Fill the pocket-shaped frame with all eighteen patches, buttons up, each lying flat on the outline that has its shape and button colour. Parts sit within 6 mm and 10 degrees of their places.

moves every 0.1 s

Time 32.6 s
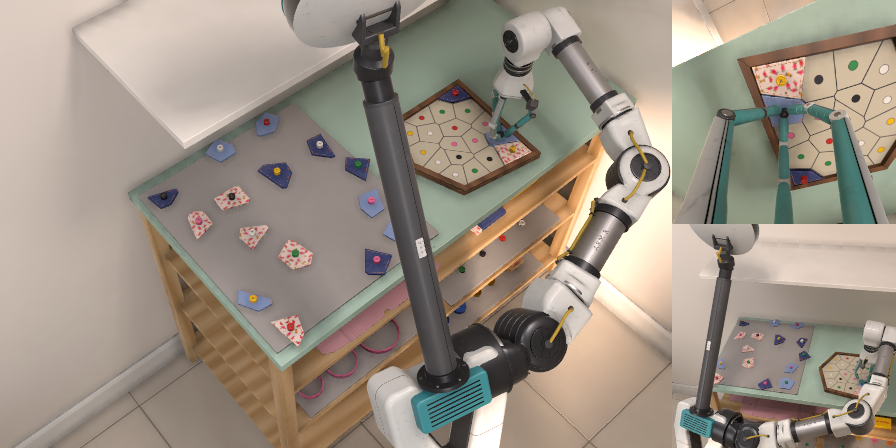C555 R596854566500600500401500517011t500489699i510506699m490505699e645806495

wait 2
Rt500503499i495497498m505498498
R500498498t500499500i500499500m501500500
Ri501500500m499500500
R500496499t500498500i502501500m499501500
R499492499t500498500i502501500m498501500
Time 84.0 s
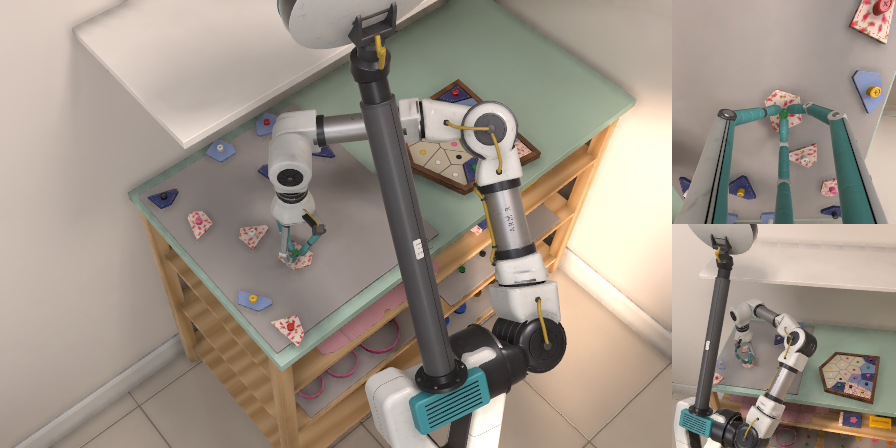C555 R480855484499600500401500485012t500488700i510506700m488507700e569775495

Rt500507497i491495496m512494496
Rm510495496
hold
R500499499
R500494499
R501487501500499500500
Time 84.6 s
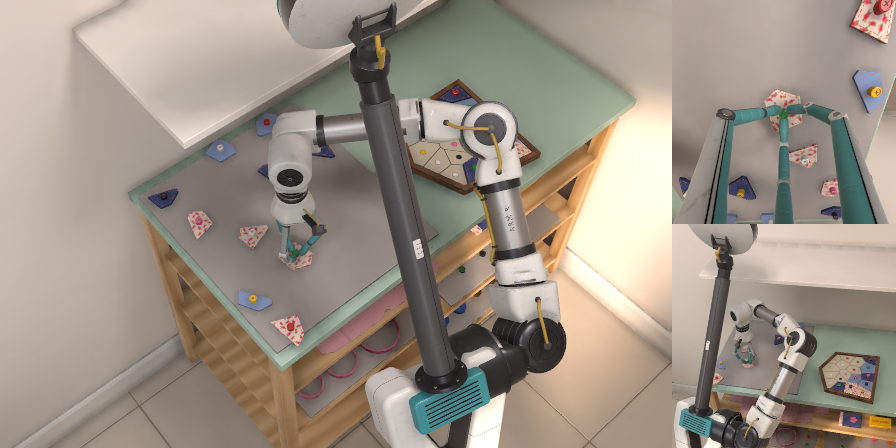C555 R480855484500600500401500485011t500489699i510505699m489506699e569775495

R505480506500495500500
R512476514500490500500
R522479527500481500500
R532483539500473500500e531523523
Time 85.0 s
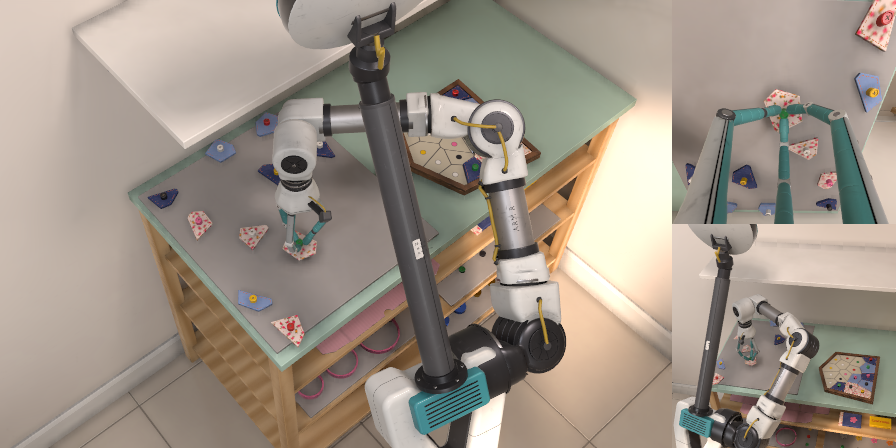C555 R484849488499600500403500476011t500489699i510505699m489506699e573774496

R542490552500464500500
R549495561500459499500
R553498566500455499500
R555498566501454499500
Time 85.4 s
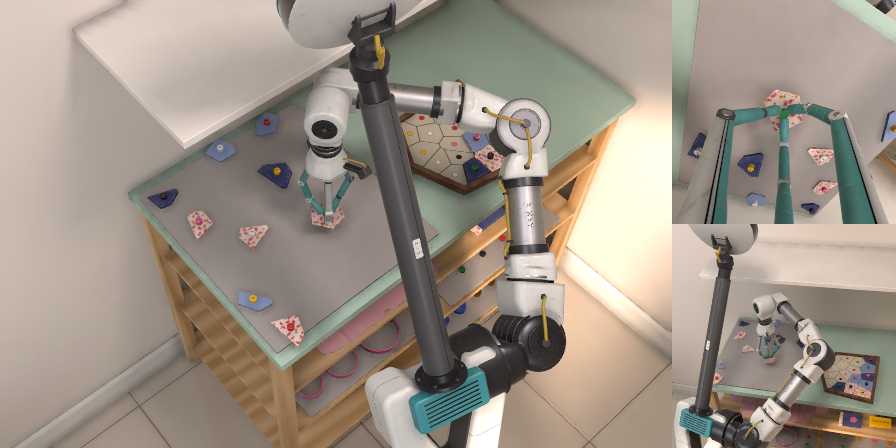C555 R499846506499600499422499437011t500489699i510505699m489506699e588784504

R555499567501453500500
R555500567501453500500
R555499567501452500500e537523507
R555500567501452499500e530520505
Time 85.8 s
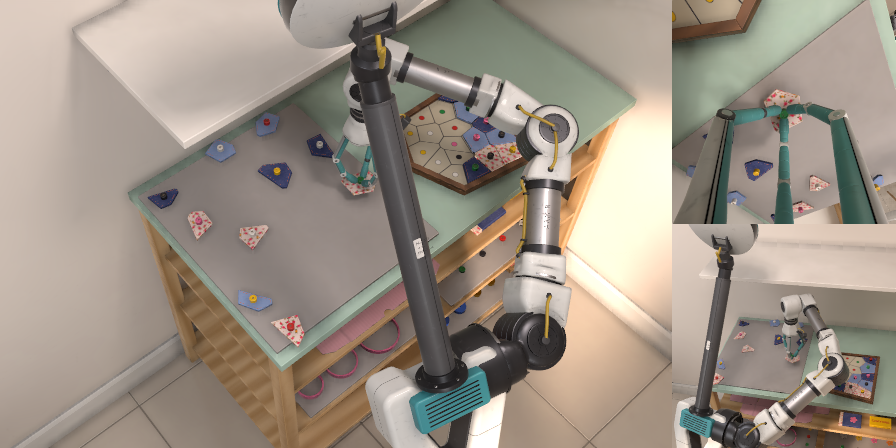C555 R517847529499600499464499407011t500489699i510505699m489506699e603792508

R554499567501453499500e525514502
R554499567501453499500e519511501
R554499567501453499500
R555498567501452500500m509494497
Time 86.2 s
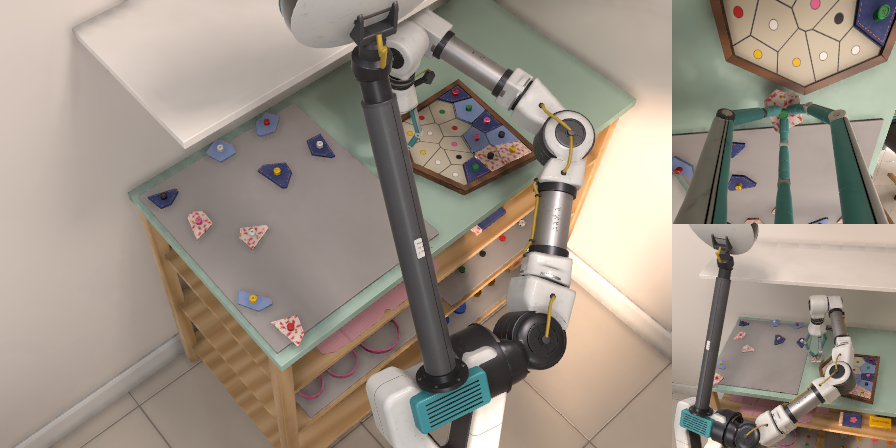C555 R535847551500600499517499401011t500489699i510505699m489506699e610796508

R555499566501452500500
R554499566501453500500
R550501561501456500500
R544502554501461499500
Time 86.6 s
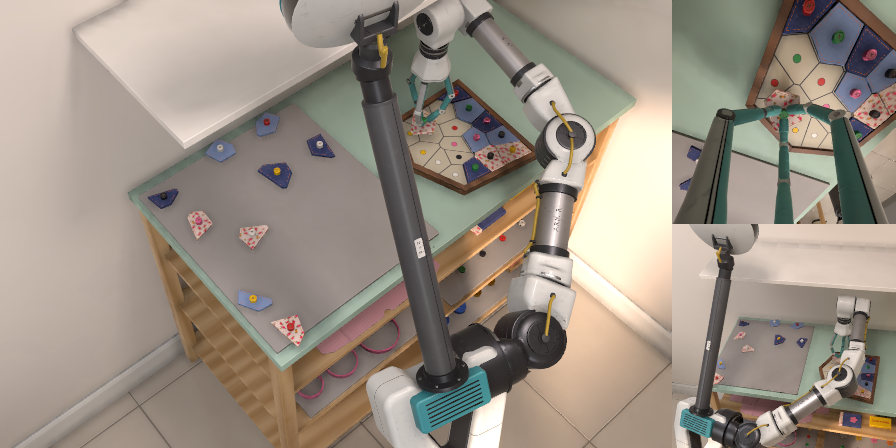C555 R553847573499600498564499423011t500489699i510505699m489506700e611800509

R535503542501469499500
R525503530501477499500
R514502516
R507500506501493500500
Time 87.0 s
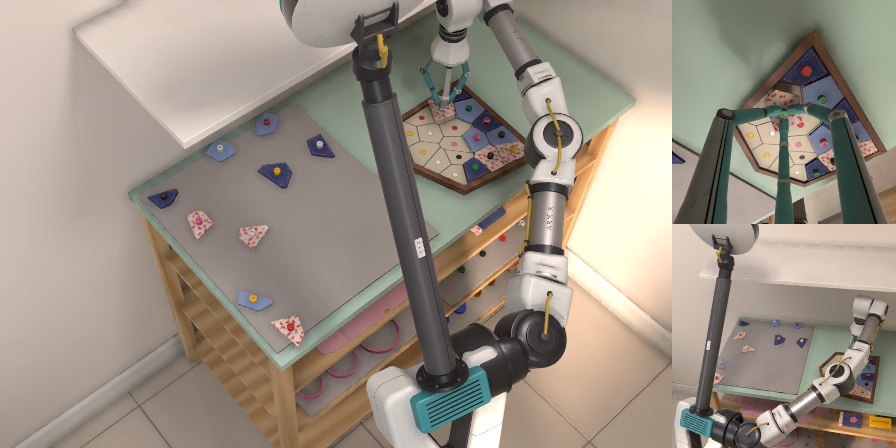C555 R563849585500600498583499445011t500489699i510505699m489506700e606801511

hold
R500499499501499500500
hold
hold
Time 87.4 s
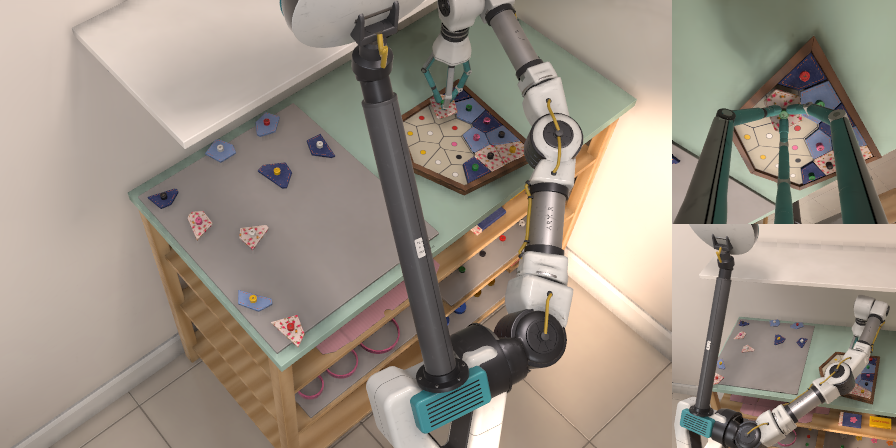C555 R564849586500600499585499447011t500489699i510505699m489506700e606801511

R499503498501502500500
R499508498501503500500
R499511498500503500500
R500511498
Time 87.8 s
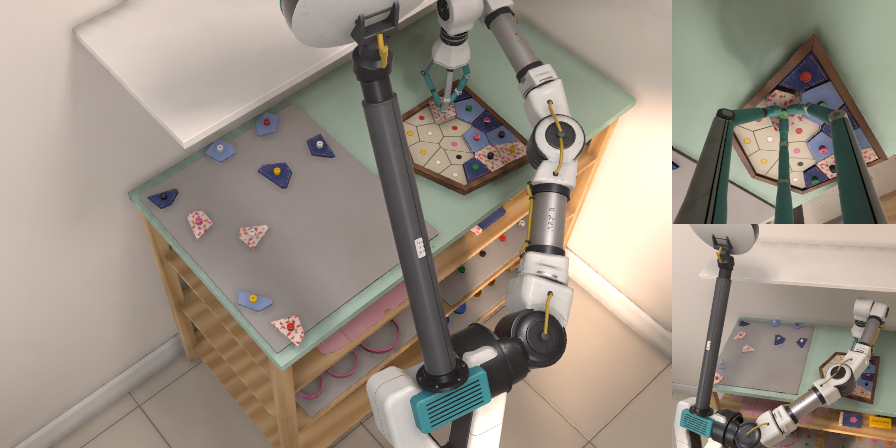C555 R564852586500600499583500445011t500489699i510505699m489506700e608802511

R500509500
R502507502
hold
hold
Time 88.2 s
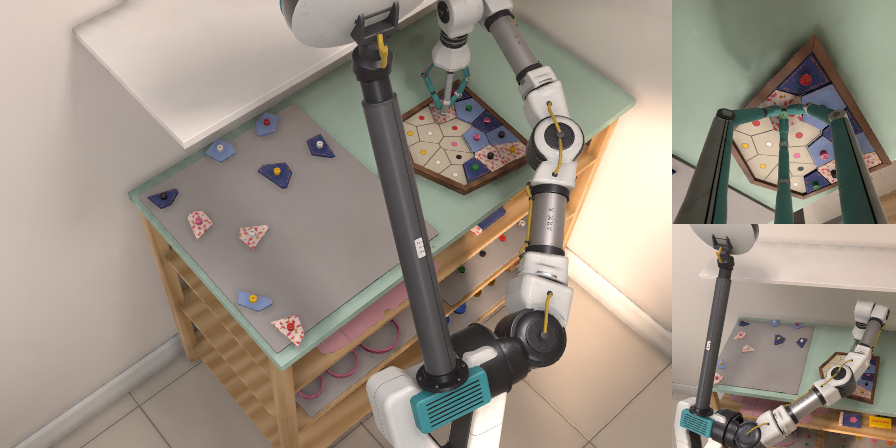C555 R564854587500600499583499444011t500489699i510505699m489506700e608804511

hold
Rt500505499i493497498m507495498
R500499499t500502499i498499499m502498499
Rt500499500i501500500m499500500
R500497499t500499500i501501500m499501500
R500492498t500498500i502501500m499501500
R500485498t500497500i502501500m498501500
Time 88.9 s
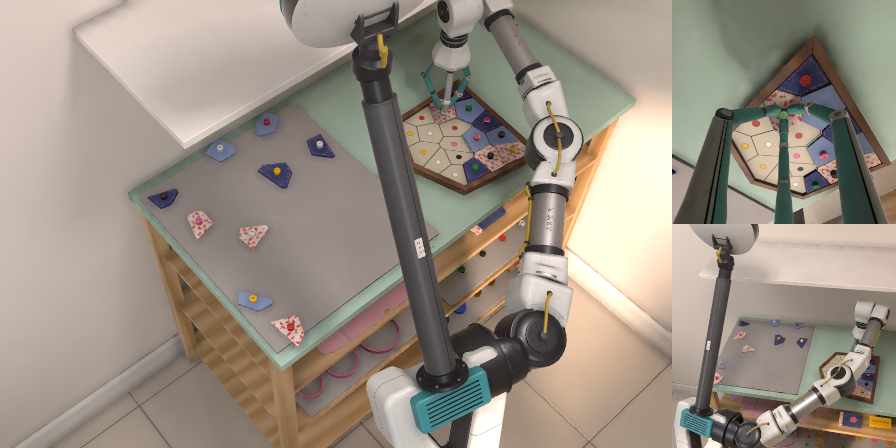C555 R564854587500600499583499444015t500487699i511506700m487507700e607803511

R499477498t500495500i505503500m496502500
R499473498m497502500
R499479498
hold
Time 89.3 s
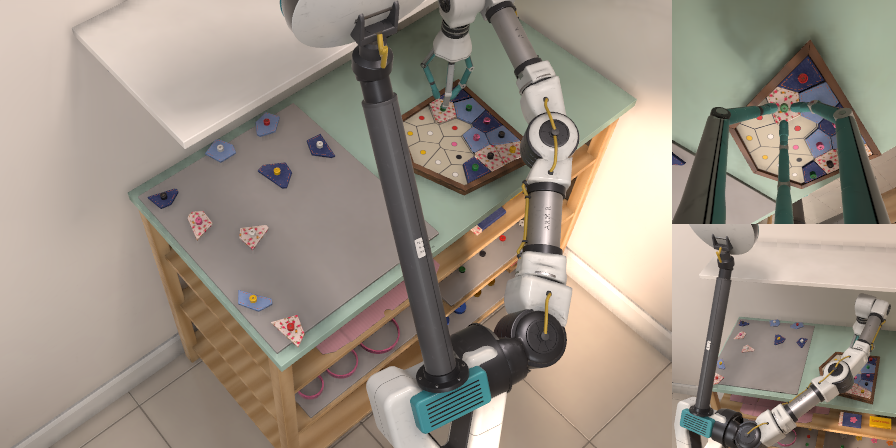C555 R564846587500600499583500444024t500482699i516509700m484509700e604800511

hold
hold
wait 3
R500498497
hold
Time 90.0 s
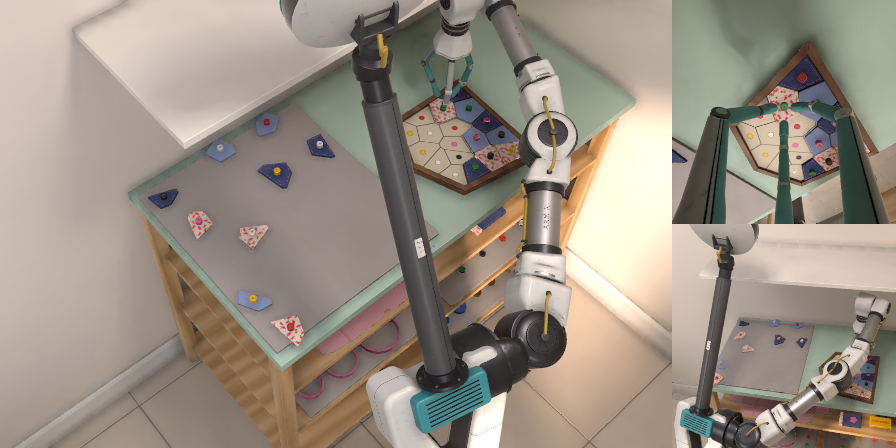C555 R564845587500600499583499444024t500482699i516509700m484509700e603800511

R500498497
hold
hold
B503504500
B512512500
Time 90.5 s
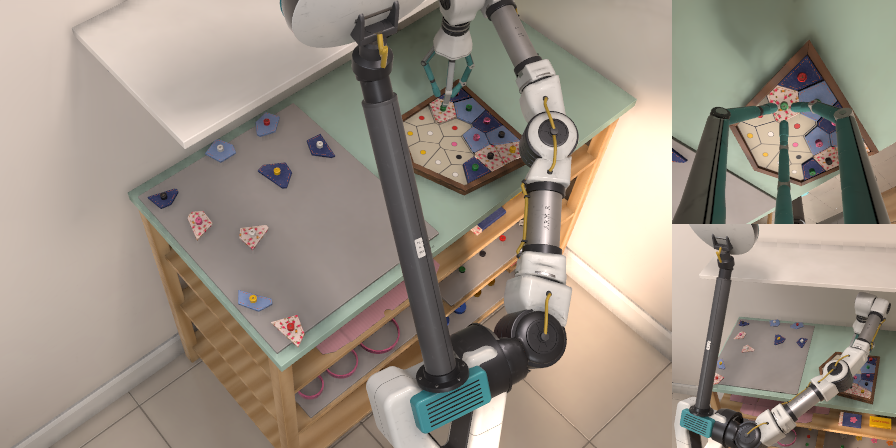C555 R564845587500600499583500444024t500482699i516509700m484509700e603800511

B524523500
B532531500
B533533500
B527527500
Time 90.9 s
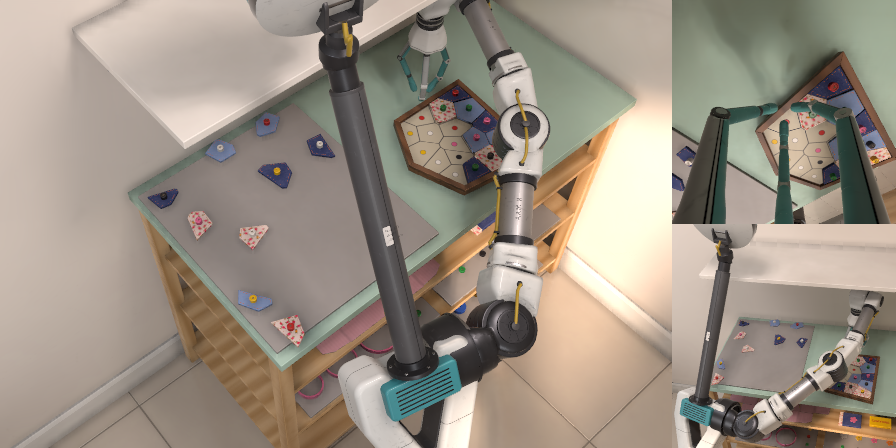C555 R548846592500600499583499444024t500482699i516509700m484509700e588799516

B516515500
hold
hold
hold
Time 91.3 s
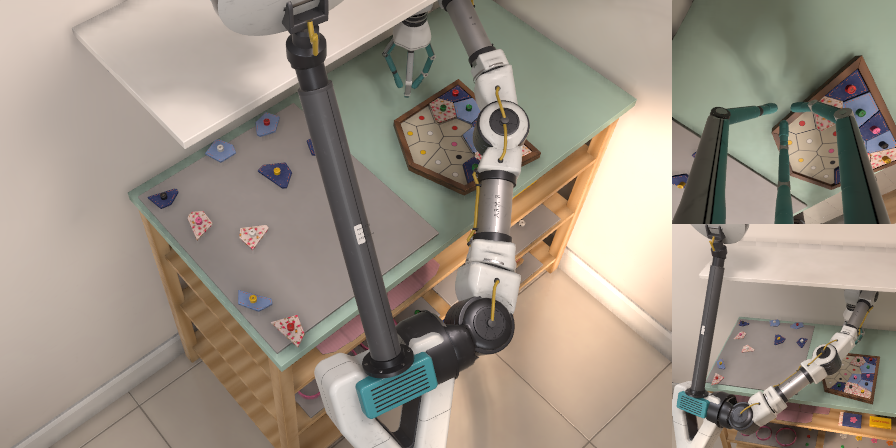C555 R543845594500600499583499444024t500482699i516509700m484509700e583800518

hold
hold
hold
hold
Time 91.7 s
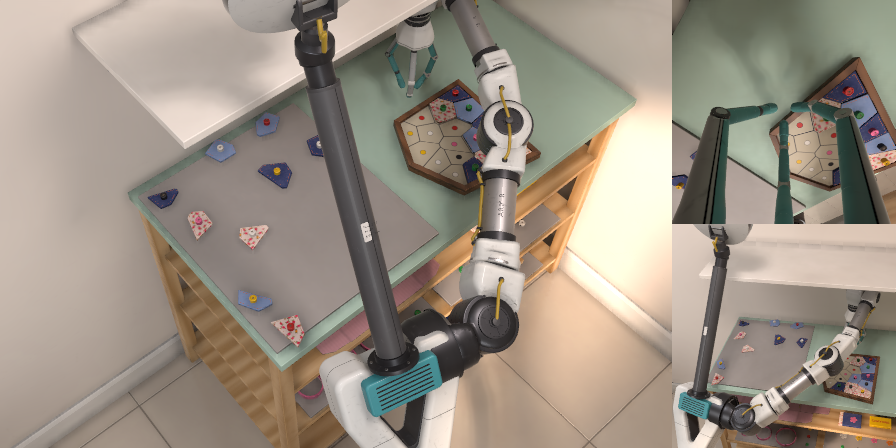C555 R544845594500600499583499444024t500482699i516509700m484509700e583800518

hold
hold
R499499497
R492499496500504500500
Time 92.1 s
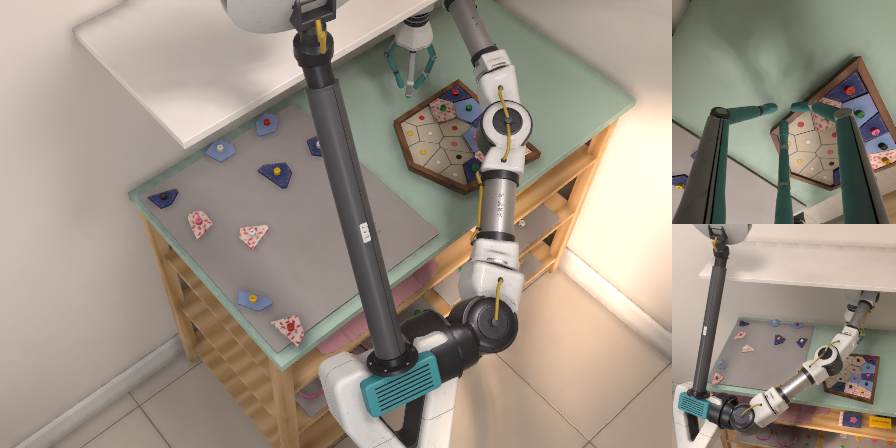C555 R543845594500600499583499444024t500482699i516509700m484509700e583800517

R482499494500508501500
R466498491500515502500
R451498487500520503500
R437498483500526504500
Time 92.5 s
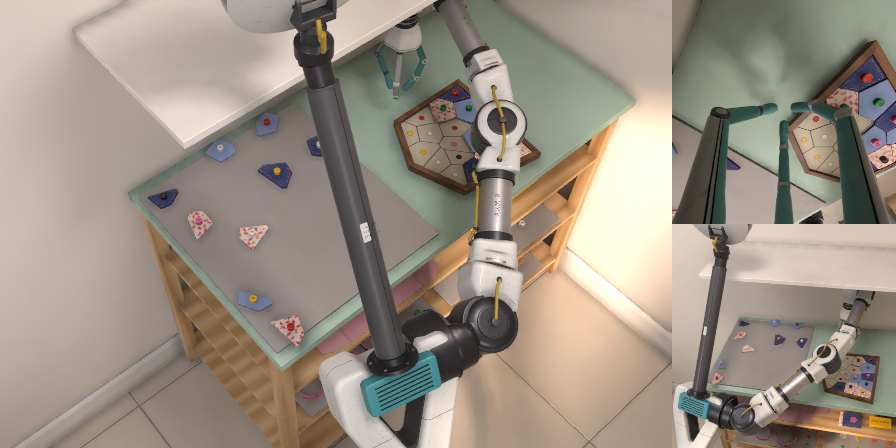C555 R534845592498600499575501434024t500482699i516509700m484509700e579800518

R427499481501531505500
R421500479501534505500
R418499478502535505500
R418498478502535505500
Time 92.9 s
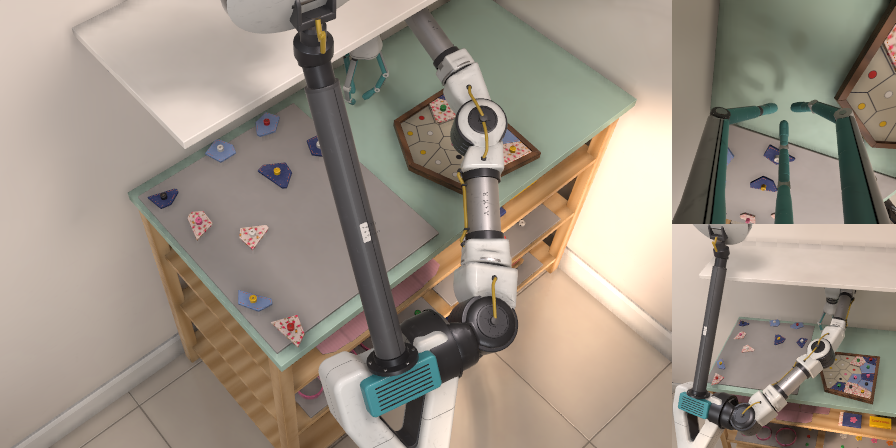C555 R510845587494600502547505412024t500482699i516509700m484509700e569800519

R418499478502535505500
R418499478503536505500
R419500478503535505500
R424502480504533504500
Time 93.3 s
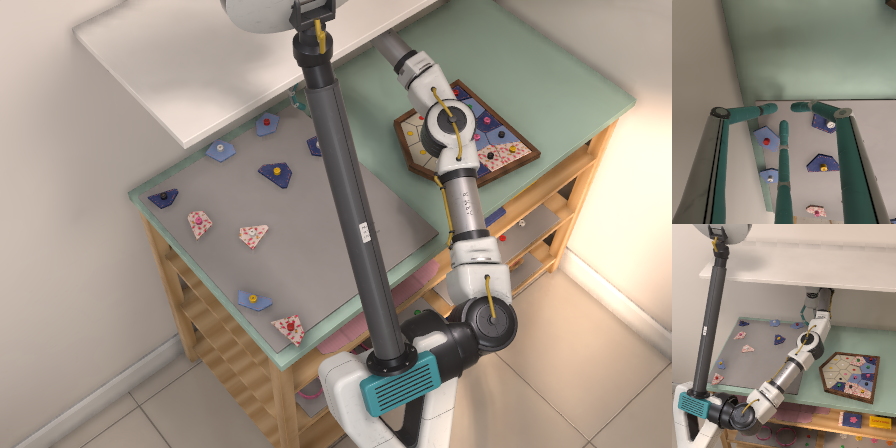C555 R482846581491599508508509401024t500482699i516509700m484509700e554799517

R432505482504529503500
R447508486503523502500
R462509489502517502500
R479506493
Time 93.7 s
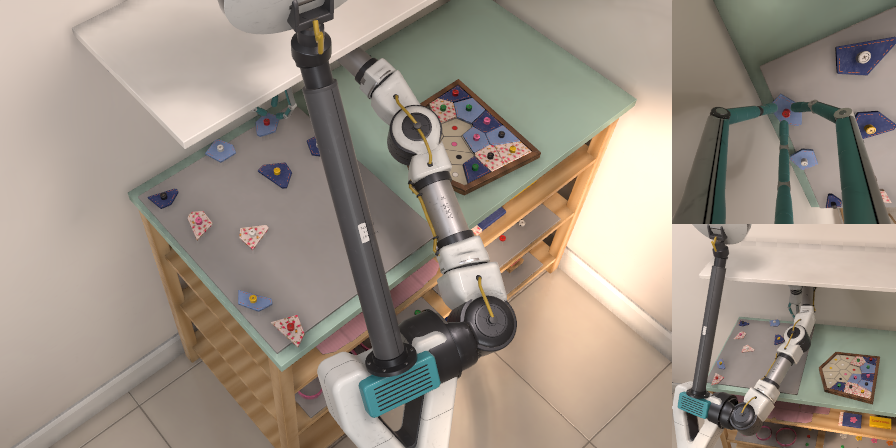C555 R463848577491599514479512403024t500482699i516509700m484509700e538799513

R490503496
hold
hold
hold
hold
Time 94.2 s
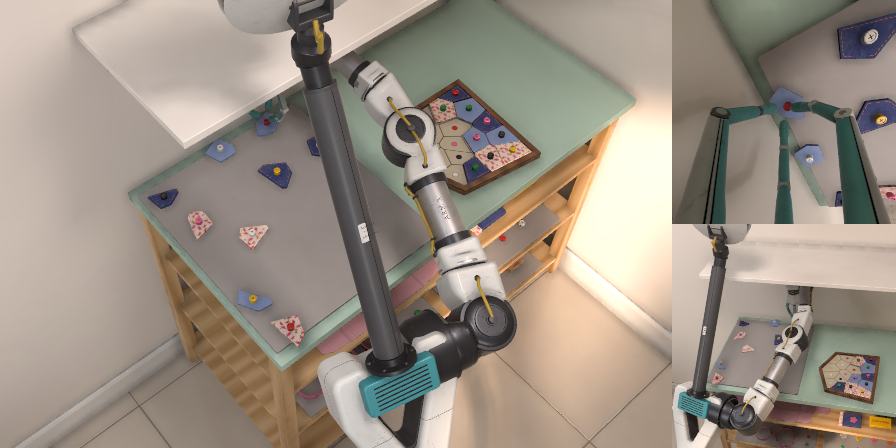C555 R460849576491598515476512404024t500482699i516509700m484509700e537800513

R501508497
R502515497
R502518497
R501514498t500503500i497499500m503498500
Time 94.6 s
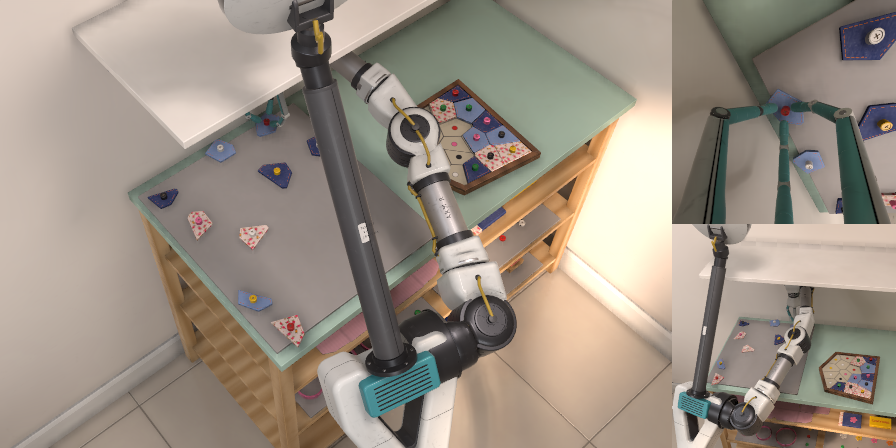C555 R461854576491598515476512404024t500482699i516509700m484509700e539802514

R500508498t500505500i495498500m505497500
R500504498t500505500i495498500m505497500
Rt500505500i496497500m505497500
Rt500505500i496497500m505497500
Rt500500499i501500500m501500499
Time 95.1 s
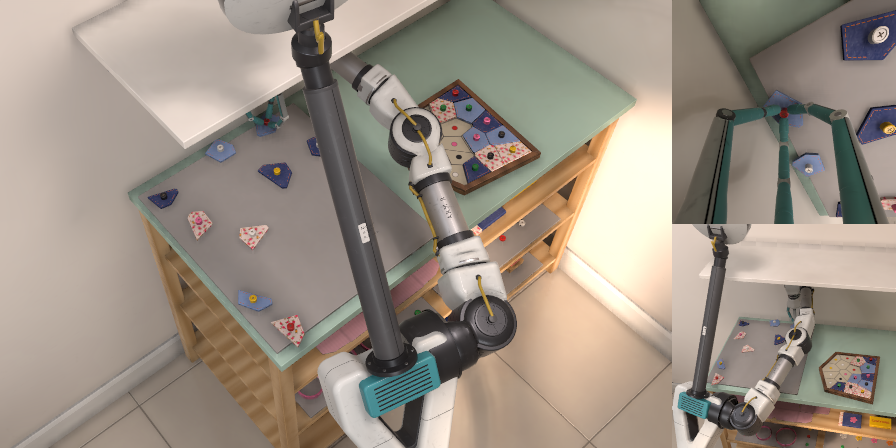C555 R461855576491598515476512404012t500488700i510506700m489506701e540802515

Rt500504498i495497498m507496497
Rt500507497i492495496m511494495
Ri492495497m510494496
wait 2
R500493498i493496498
R501487498
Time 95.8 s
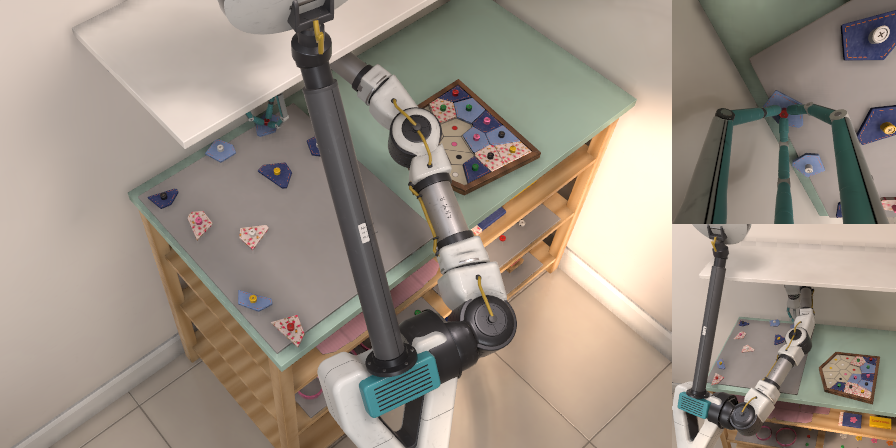C555 R461855576491599515476512404011t500488699i510506699m490506699e540802515

R508480498500496500500
R519476498500490500500
R535479498500480500500e536493507
R550484499500472500500e553495511
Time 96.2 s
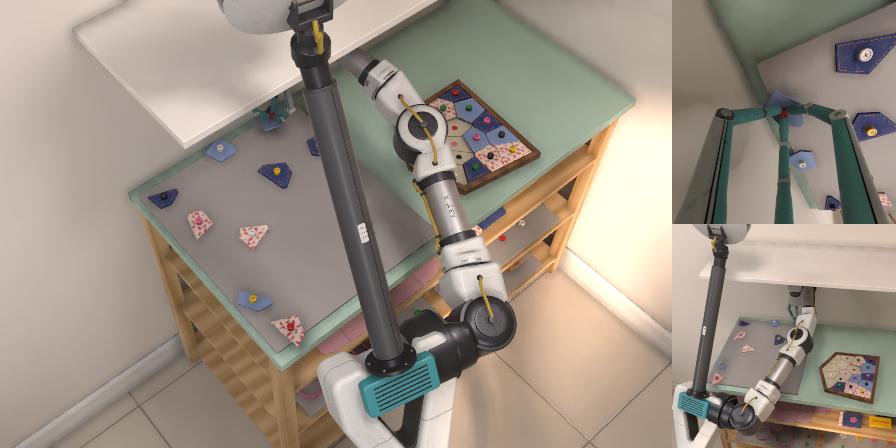C555 R465849576490599514485512402011t500488699i510506699m490506699e544799515

R564491498500463500500
R574495499500458500500
R580498499500454500500
R582498499500453500500
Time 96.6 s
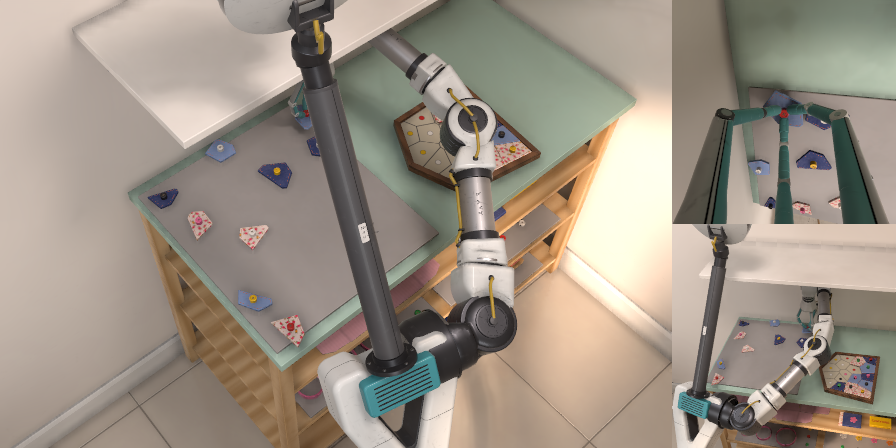C555 R487847575485598508528513405011t500488699i510506699m490506699e569800519

R582498498500452500500
R581499498499452499500
R581499499499452499500
R581499499499452499500
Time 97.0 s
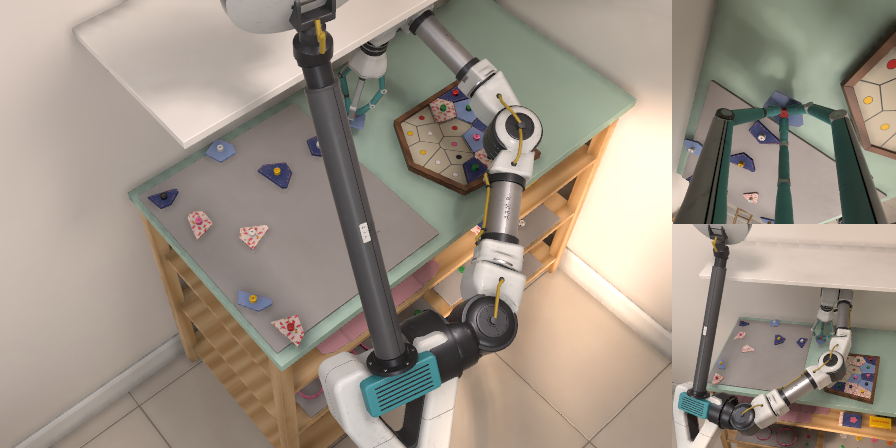C555 R514847574483598499573512433011t500488699i510506699m490506699e590804518

R581498499500451499500e539508491
R581498498500451500500
R580498498500451500500
R579499498500452500500i492496497m509494497
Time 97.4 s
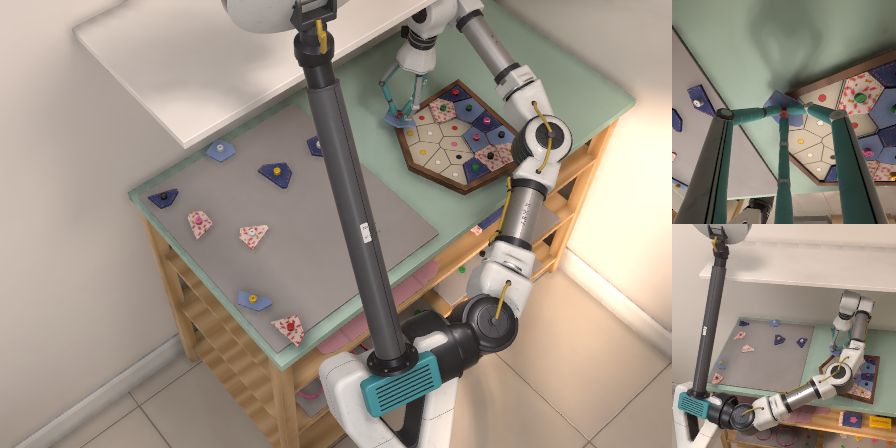C555 R541847574485598490597513481011t500488699i510506699m490506699e604807514

R573501499500456499500
R565501498500461499500e519500492
R550502498500469499500e514497492
R536503498500477499500
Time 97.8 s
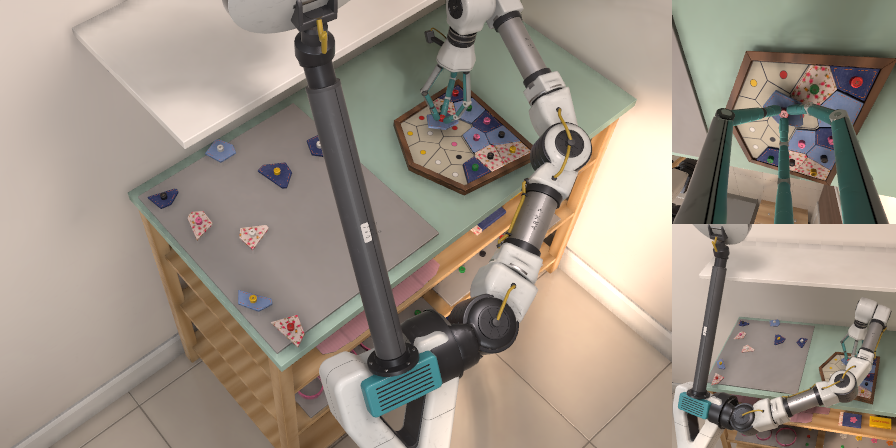C555 R564848573491598485596512526011t500488699i510506699m490506700e612807510

R521502498500486499500
hold
hold
R500498499
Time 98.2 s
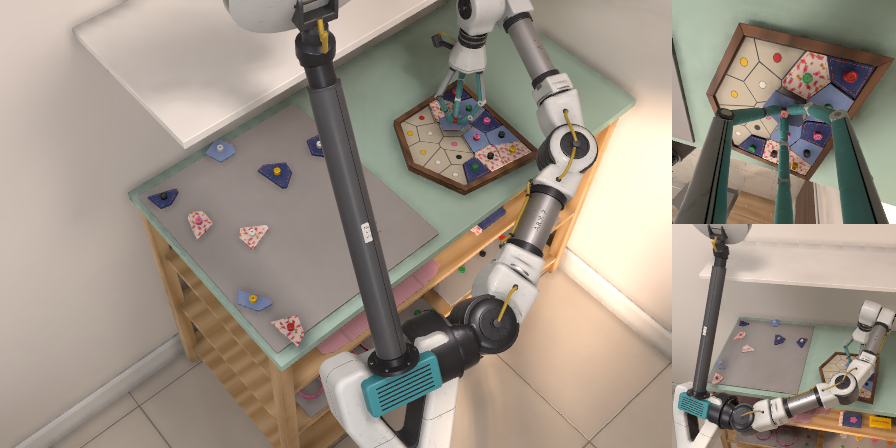C555 R570849573494598484592512538011t500488699i510506699m490506700e614807509

hold
hold
R500503499501501500500
R500507499501502500500
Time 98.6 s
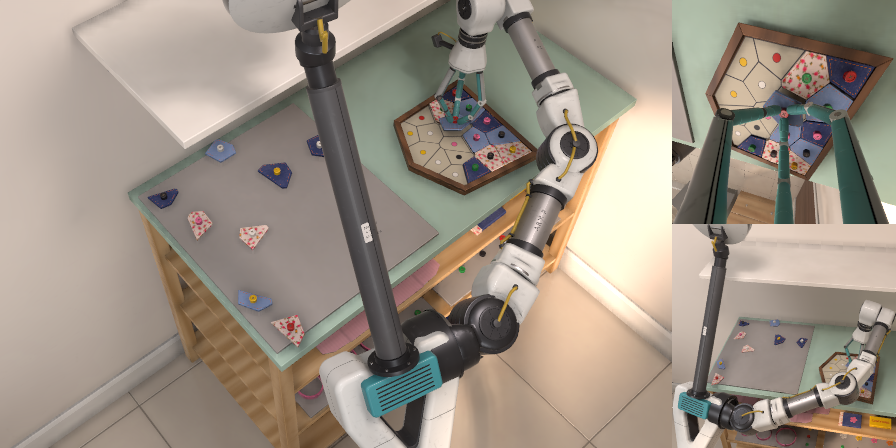C555 R570849573494599484592512537011t500488699i510506699m490506700e614807509

R501511499
R501511499
R502509500
R503507501
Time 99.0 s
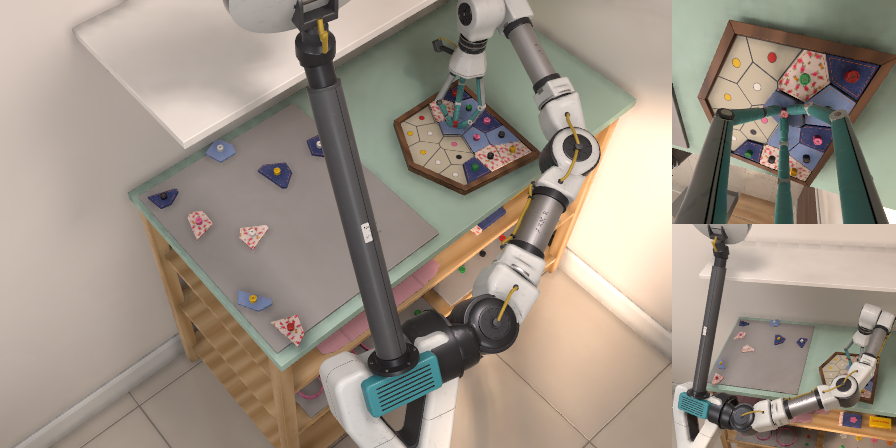C555 R570853573494599485593511536011t500488699i510506699m490506700e615809509

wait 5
Rt500505499i494497498m507496497
R500498498t500502499i498499499m502499499
Rt500499500i501500500m499500500
R500496498t500499500i501501500m499501500
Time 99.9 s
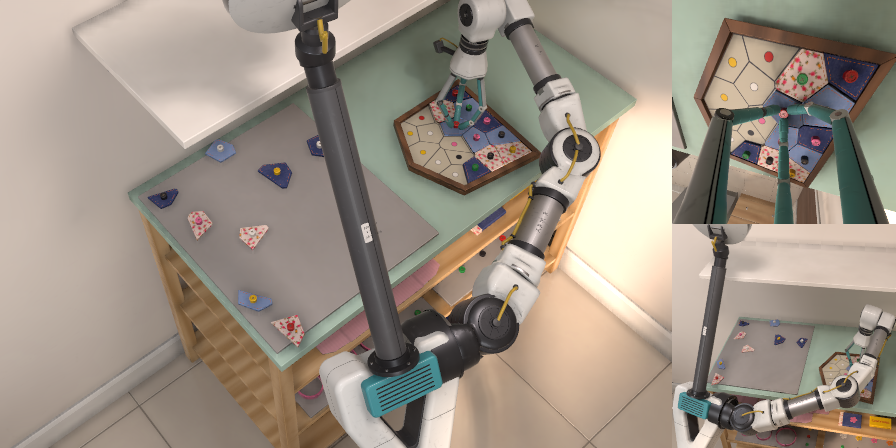C555 R571854574494599485593511536013t500487699i511506699m489506700e616809509

R500492499t500498500i502501500m498501500
R498487498t500498500i502501500m498501500
R492483494500501500500t500496500i503502500m497502500
R484482488i503502500m497502500
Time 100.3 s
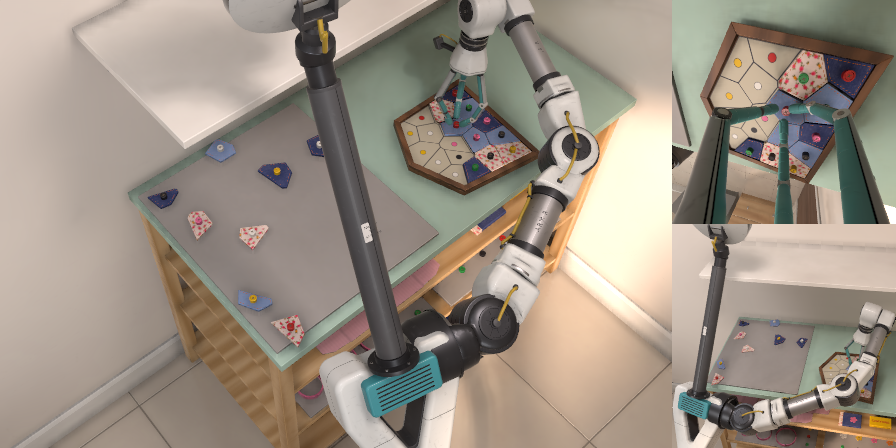C555 R570850573494599485593512536020t500483699i514508699m486508700e615808509

R471485479500502500500
R459488470501502500500i502501501e497497501
R447493462501502500500e496496502
R439496456502502499500t500499500
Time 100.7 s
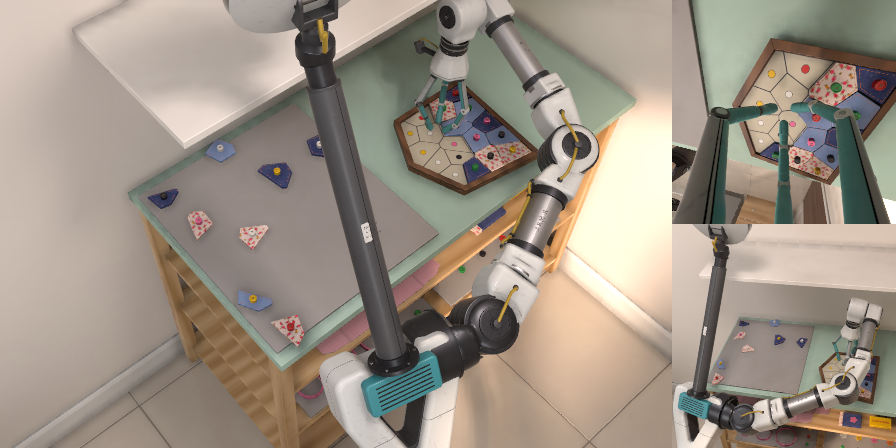C555 R556847564494599486593511534024t500482699i516509700m484509700e614807509

R434498452501503499500
R431498451501503499500
R431498450501503500500
R432499451501503500500e473492510
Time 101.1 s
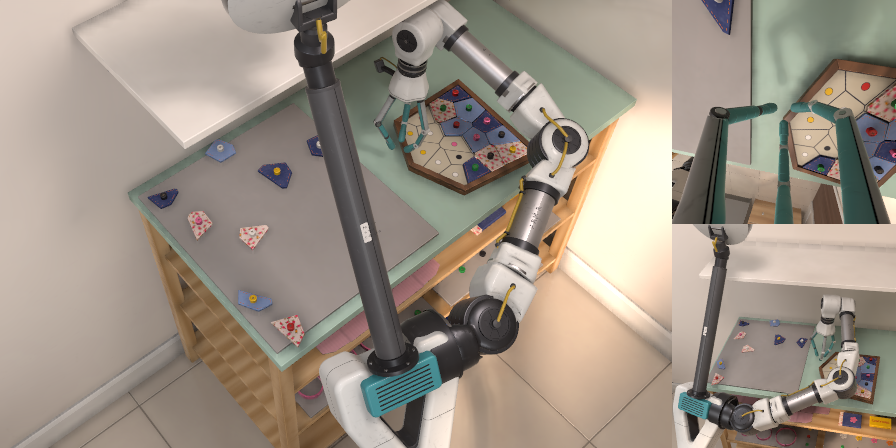C555 R534847549495599488595509531024t500481699i516509700m484509700e609805511

R432499451501503500500e470490509
R432498451501503500500e464488510
R431499451501503500500e459488510
R431500451501503500500
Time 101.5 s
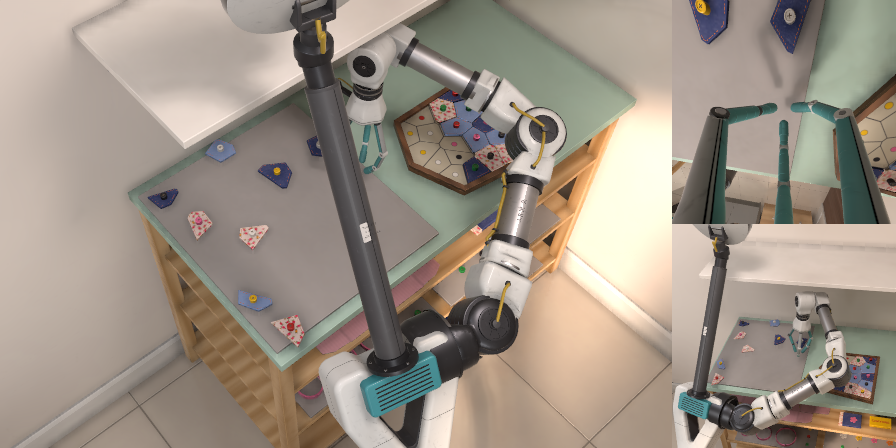C555 R511847534495599490596507528024t500481699i516509700m484509700e598800514

R432498451501503500500
R432498450501503500500
R432500452501503500500e444488504
R431499451502503500500e440485500
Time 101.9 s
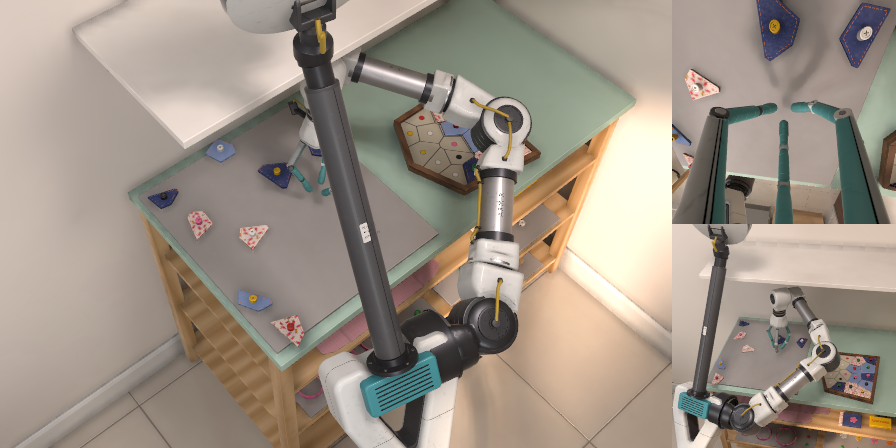C555 R489847519496600491597506525024t500481699i516509700m484509700e581796516

R432498451502503500500e439484496
R433499452502503500500
R437502455501503500500
R444505460501503500500
